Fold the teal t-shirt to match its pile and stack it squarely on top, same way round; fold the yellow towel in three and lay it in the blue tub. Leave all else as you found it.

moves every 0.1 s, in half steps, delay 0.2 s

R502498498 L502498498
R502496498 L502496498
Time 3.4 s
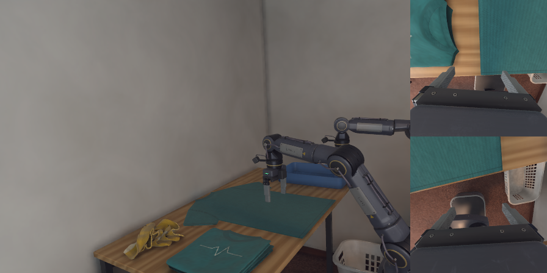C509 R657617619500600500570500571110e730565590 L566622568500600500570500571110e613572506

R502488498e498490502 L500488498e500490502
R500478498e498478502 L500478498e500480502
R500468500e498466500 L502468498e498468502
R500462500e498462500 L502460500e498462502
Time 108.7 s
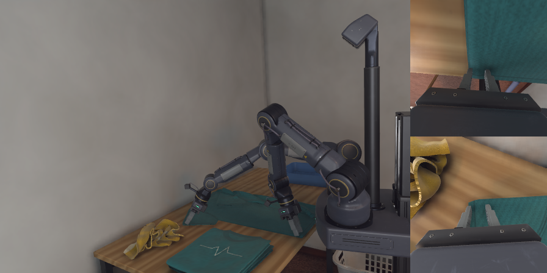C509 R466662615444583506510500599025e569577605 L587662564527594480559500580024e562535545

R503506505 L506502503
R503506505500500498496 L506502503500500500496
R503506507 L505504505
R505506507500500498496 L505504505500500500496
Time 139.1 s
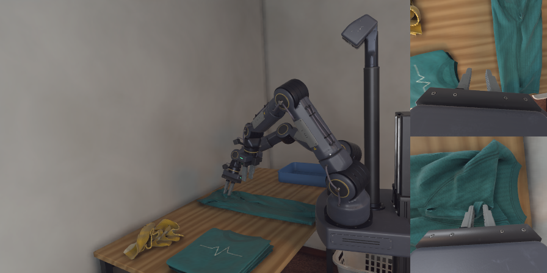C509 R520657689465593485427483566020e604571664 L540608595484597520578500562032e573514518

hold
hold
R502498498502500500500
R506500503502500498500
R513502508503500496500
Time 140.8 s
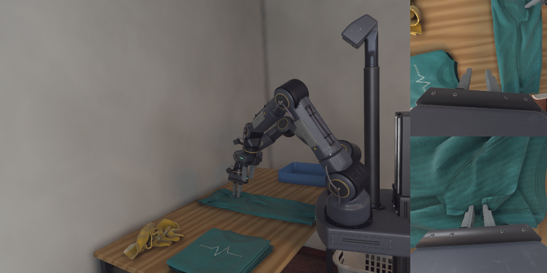C509 R534660684484599494427492568020e604559660 L540608595484597520578500562032e573514518

R517498468499506490500
R519498468499508490500
R520498471501508492500
R522498471501508496500
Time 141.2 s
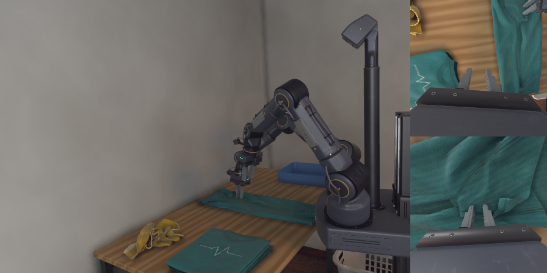C509 R539660677492599494431498572020e603555657 L540608595484597520578500562032e573514518

R522498471500508498500
R522498473500508500500
R522498473500506500500
R522498475500506500500
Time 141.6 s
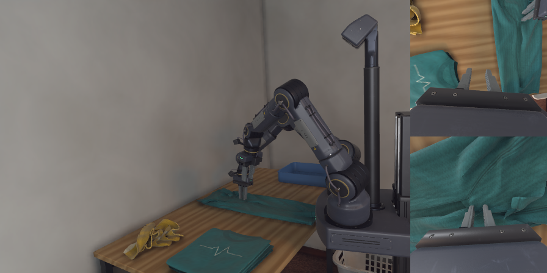C509 R542660672493600495434499575020e604550655 L540608595484597520578500562032e573514518

R519498479500506500500
R515498482
R510498489500502500500
hold
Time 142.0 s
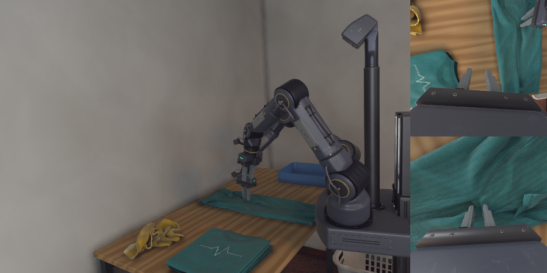C509 R547660667493600495438499578020e605547654 L540608595484597520578500562032e573514518

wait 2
R500498498
R503494496500504500500
R509488493500510500500
R515466492498518500500
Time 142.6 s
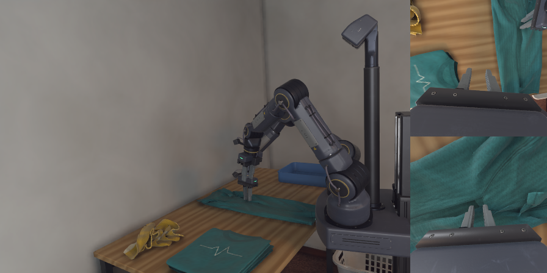C509 R547660667493600495438499579020e605546653 L540608595484597520578500562032e573514518

R519438495498524500500
R518430499500528502500
R512448500499530504500
R504466503499532504500
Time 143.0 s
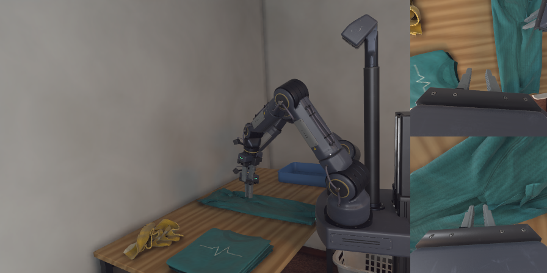C509 R550651666492600495450500587020e610538651 L540608595484597520578500562032e573514518

R502474502499532504500
R502472502501534504500
R504470503501534506500
R504468503501534506500
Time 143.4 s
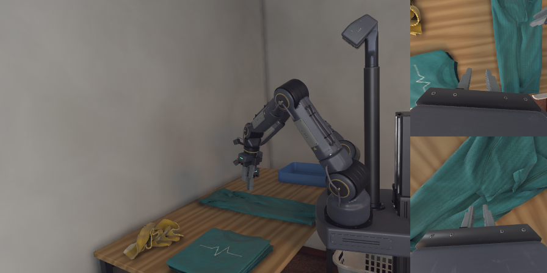C509 R551644667489599497471499596020e613533648 L540608595484597520578500562032e573515518

R503466505499534506500
R504466503499532504500
R503464505501532504500
R503462505501532504500
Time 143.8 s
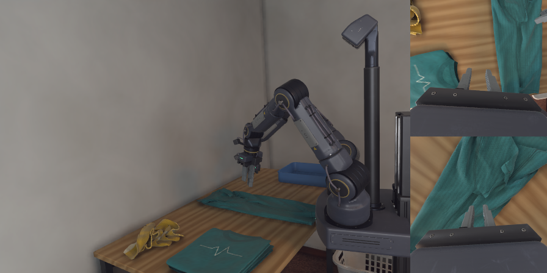C509 R551637668484599501498498600020e616528644 L540608595484597520578500562032e573515518

R503460505501534506500
R505458505501534506500
R505456505501534506500
R505454505499534506500
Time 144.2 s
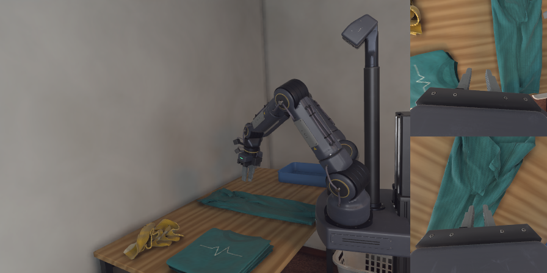C509 R552630669481598506519498598020e619523640 L540608595484597520578500562032e573515518

R505456505499532504500
R505456505501532504500
R505454505501534504500
R505456505501530504500
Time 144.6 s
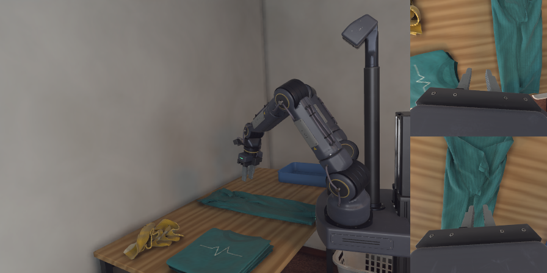C509 R553621671480597510542499591020e623518635 L540608595484597520578500562032e573515518

R503464505499524504500
R504478503500514502500 L502498498
R502490500500506502500
hold
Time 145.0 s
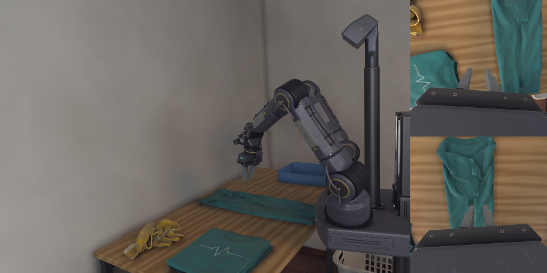C509 R553614672479597515559500581020e625515632 L540608595484597520578500562032e573515518

hold
hold
B502497497
B507487488
B514474474
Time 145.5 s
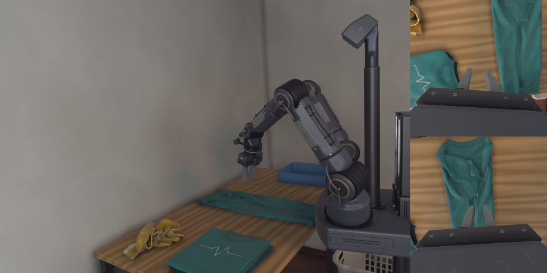C509 R554613672479597515560501580020e625515632 L540608595484597520578500562032e573514518

B520461462
B524451453
R504500503500500500500 B526446449
B526446448
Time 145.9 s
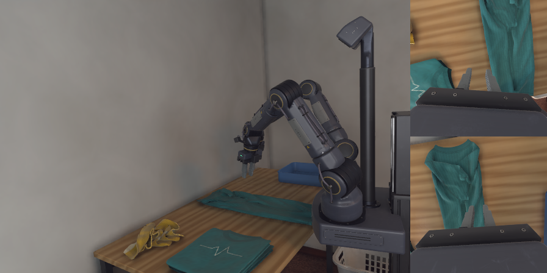C509 R563613692480597517566500575020e633515650 L543608616486597521583500556032e570515541

B524453454
B520461461
B513474474
L499498492502500500500 B506488488
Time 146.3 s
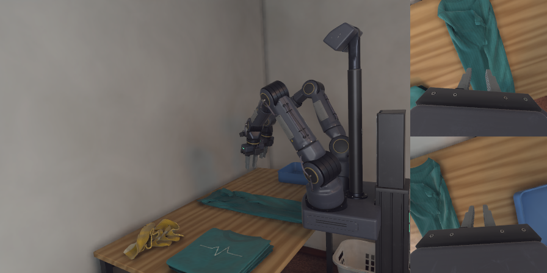C509 R584613727483597519576500565020e646515673 L554608654489597523590500543032e569514574

hold
hold
hold
hold
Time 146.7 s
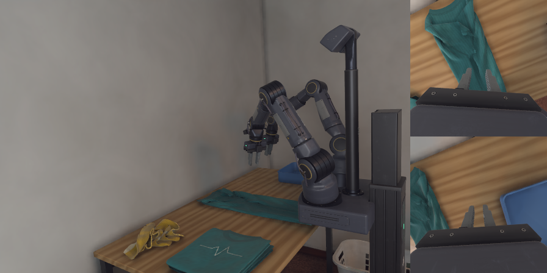C509 R589613733484597520578500563020e649515676 L557608662490597524591500540032e570514578

hold
hold
hold
R492500489500492500540 L491502493500502500540
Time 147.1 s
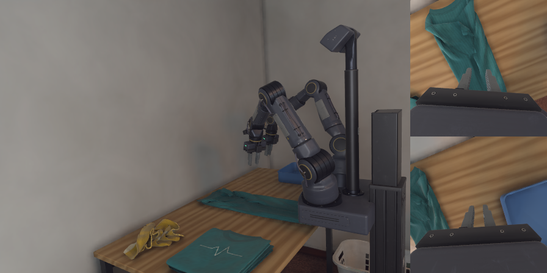C509 R589613733484597520578500563020e649515676 L557608662490597524591500540032e570514579

R481502477500484498540 L480508485498506500540
R467506465498476498540 L467514479498510500540
R458508457498468498540 L459516476498512500540
R454510455498464498540 L455518473498514500540
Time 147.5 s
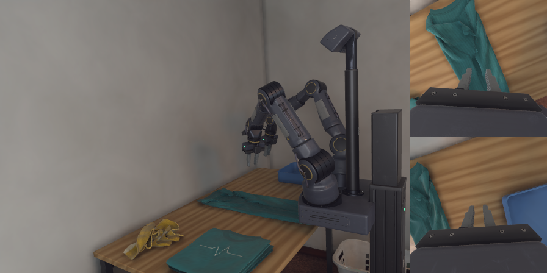C509 R586614730483597518571500570020e647516676 L553610660491597523593500537039e567515578

R456512455501464496540 L455520475496514499540
R456512455501464496540 L457522478496514499540
R456514457498464498540 L457522479496514499528
R459514462498464498540 L458520482498514500500
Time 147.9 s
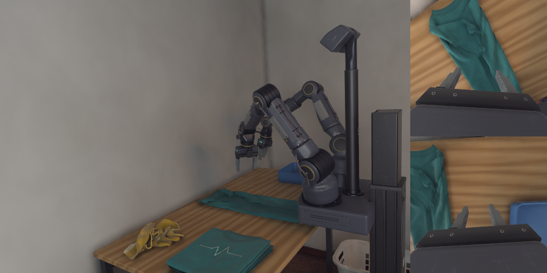C509 R576617721481597513551499586063e643517677 L544614655494597521596500527096e562518576

R459516464498464498533 L460522484498514500500
R461516466498464498500 L462522486498512500500
R462518468498464498500 L463524489496512499500
R464518468499464496500 L465522493496514499500
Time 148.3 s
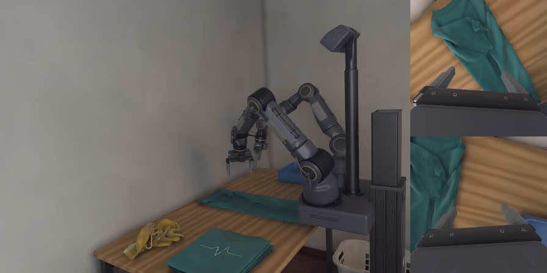C509 R567620713481598506527499596110e638521680 L535619652496598520598500518110e556521575

R464518470499464496500 L468524497496514499500
R466520473498464498500 L470524500498514500500
R467520475498464500500 L473526502498518500500
R467520475500464502500 L473526506502522500500
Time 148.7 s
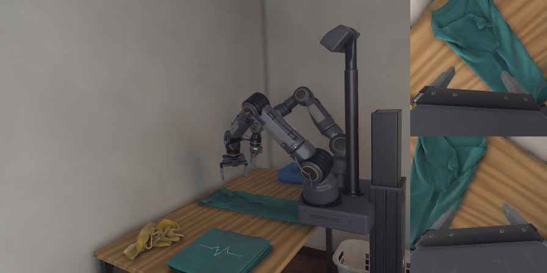C509 R560624707483598500501500600110e633525683 L528624652499598518600500508110e551526577

R465524477499464504500 L472528510504526501500
R465526479499464504500 L472530510504528499500
R464528483497464504500 L472530512504530499500
R464528485497464504500 L472530512504528501500
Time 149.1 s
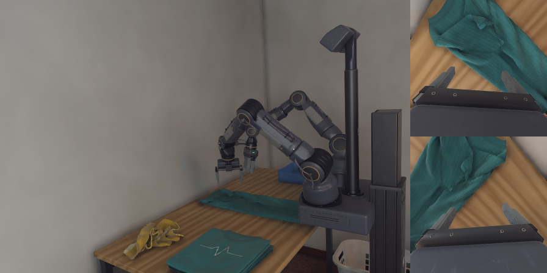C509 R551630702481598494473500596110e628531686 L521631654503598519599499487110e544533578

R464532487497464504500 L472530514504528501500
R464532487499464504500 L473532516504528499500
R465534491499466504500 L471534518502528498500
R465534493499464504500 L473534520504528501500
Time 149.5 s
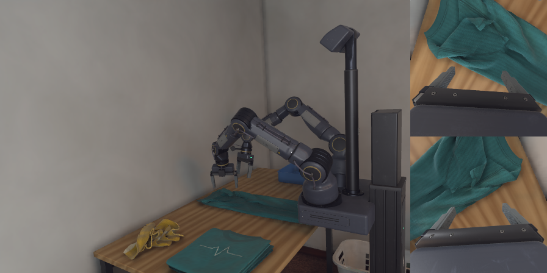C509 R545636700482598488451501587110e622540690 L516637657508598521595499470110e538543580

R464536495497464504500 L473534520504528501500
R466538497497464504500 L472534522504528499500
R468538499499466504500 L474534523504528499500
R476530500499472504500 L481528519504524501500
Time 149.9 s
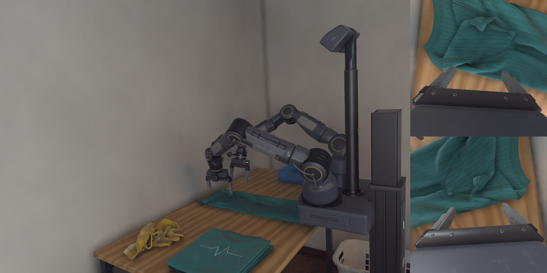C509 R537644699483597482430501572110e615551693 L510644661513597521587499451110e533554584

R482520499500480502500 L486520514502518500500
R492510501500490502500 L493510507
hold
L502498500
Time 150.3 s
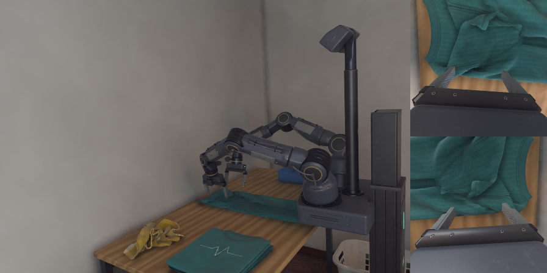C509 R533649700485597479420500560110e611559693 L506649664516597520580499440110e531563588

R502498498
hold
hold
L502498500
R504500501
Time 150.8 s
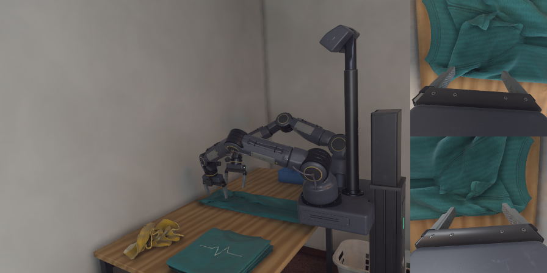C509 R533649700484597479420500560110e611559693 L506649665516597521580500440110e531563588

hold
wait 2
R500504498 L502504500
R501512496 L504512501
R499524494 L504524501
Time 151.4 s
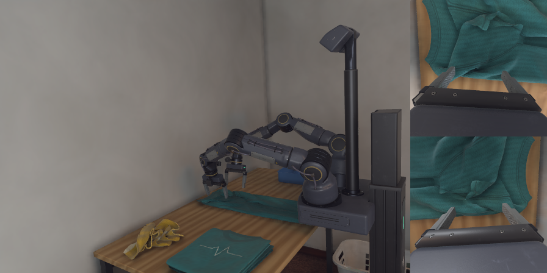C509 R533649700484597479420500560110e611559694 L506649665516597521580500440110e531563588

R499530494 L504530501
R499534494 L504534501
R499534496500498500500 L504534501
R499528496 L502528500
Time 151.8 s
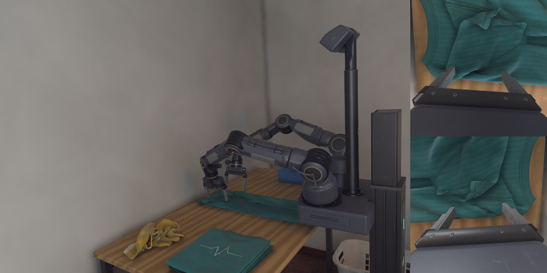C509 R532655699484597479420500560110e610563694 L507655665516597521580500440110e531566590

R499518496 L504520501
R501508496
L502502498
hold
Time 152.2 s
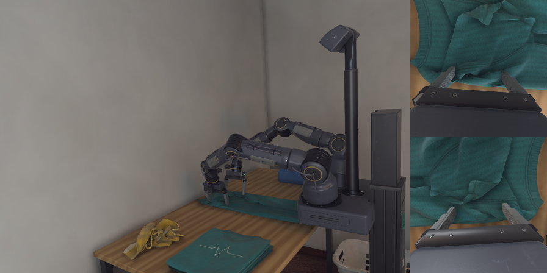C509 R532660698485597479420500560110e608566693 L507660666516597521580500440110e531569591

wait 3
R502500498 L502500500
R500502498
L502502498
L502502498
R502500498
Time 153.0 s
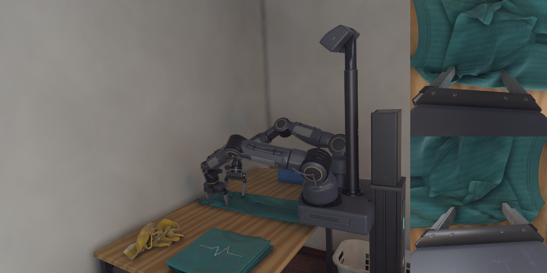C509 R532661698485597479420500560110e608566693 L507660666516597521580500440110e531569591

hold
hold
hold
hold
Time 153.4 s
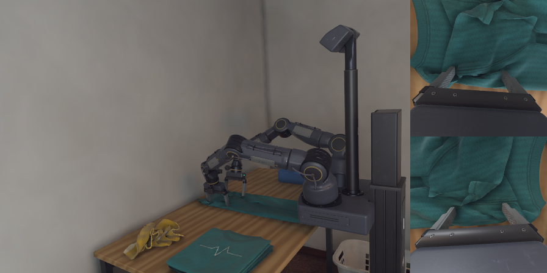C509 R532661698485597479420500560110e608566693 L507661666516597521580500440110e531569591

R502498500
R504500503 L499500496
R507500505 L497500492
R509502507 L495502491
R509500507 L495502491
R507502507 L495502491500500500500
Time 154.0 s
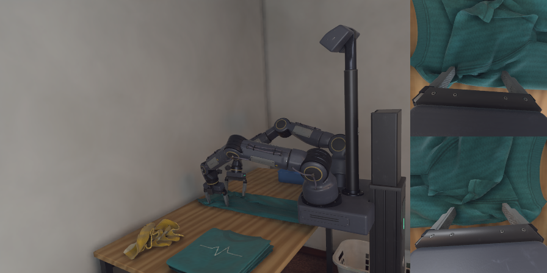C509 R533661699485597479420500560110e609566694 L506661665516597521580500440110e530569590

R507502507 L496502489
R507502507 L496502489
R507500507 L496502489
R507502507 L496502489
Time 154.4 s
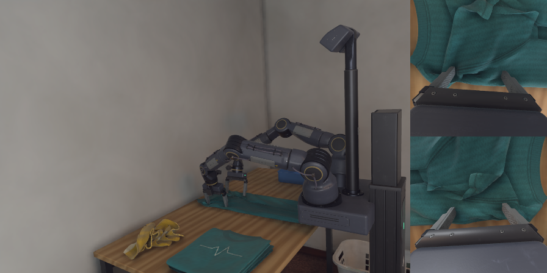C509 R534662701485597479420500560110e609567695 L505661663516596521580500440110e530569589

R509502509 L496502489
R509502507 L496504489
R509502507 L494504489
R509502507 L494502487
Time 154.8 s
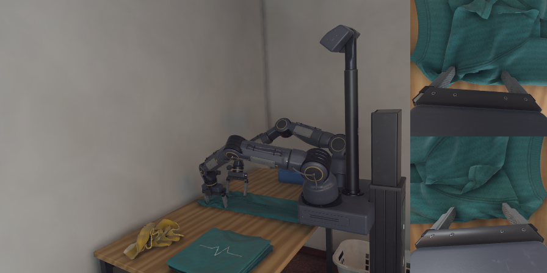C509 R535662702485596479420500560110e610567696 L504661662516596522580501440110e529569588

R507502507 L494502487
L497504492498500500500
hold
hold
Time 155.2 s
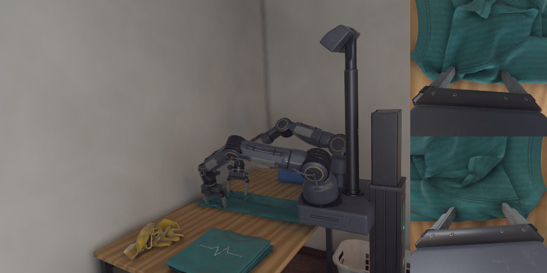C509 R536662704484596479420500560110e611567696 L503661661516596522579501439110e529569587

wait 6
R502486500 L499488494
R502468498 L499472494
R505446497502502500500 L503450492496498499500
R512434490 L514438490
R530452474 L534452477
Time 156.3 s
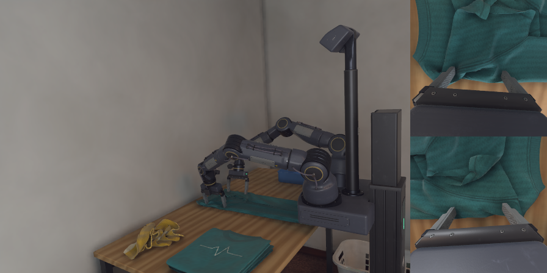C509 R536658704485597479420500560110e612563696 L503658660516597521580500439110e530566586

R547482458 L552482465
R558498448 L565498457
R560498448 L567498455
R558498448 L567498457
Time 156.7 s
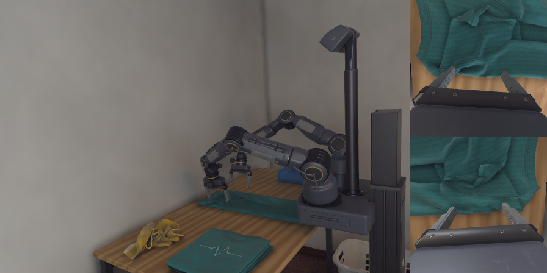C509 R542651698484597480420499560110e619551696 L510651655515597520580500440110e531555580

R558500448 L565498457
R558500446 L565498457
R558500448 L565498457
R558498446 L567498457
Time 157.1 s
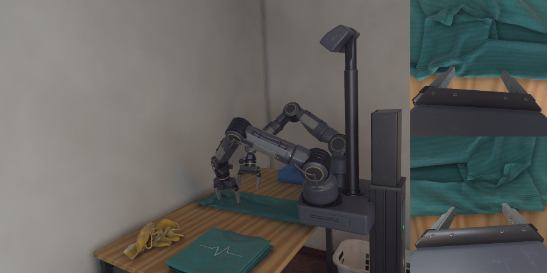C509 R554651687484597480420499560110e625543694 L524651647515597520580500440110e534546574

R558498446 L567498457
R556498448 L565498459
R556500448 L565500459
R558500448 L567500459
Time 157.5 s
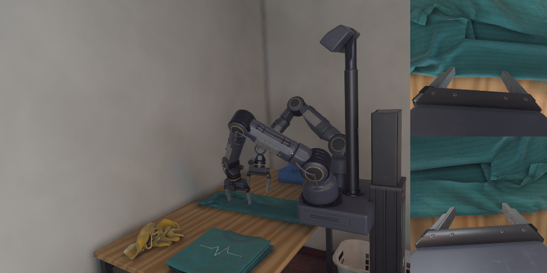C509 R566651677484597480420499560110e629535691 L537651638515597520580500440110e538539570

R556504450 L563502459
R543524458 L551522467
R528546472 L535546479
R516552486 L520552491
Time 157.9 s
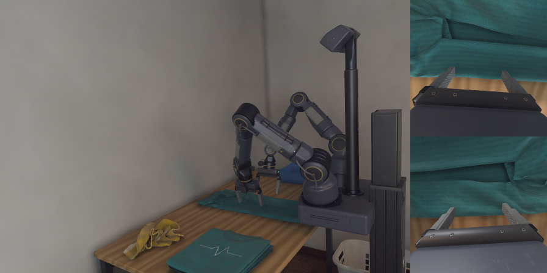C509 R578653665484597480420499560110e630531688 L551652629515597520580500440110e541534569

R507542493 L509542495
R503522496 L502522498500498500500
hold
hold
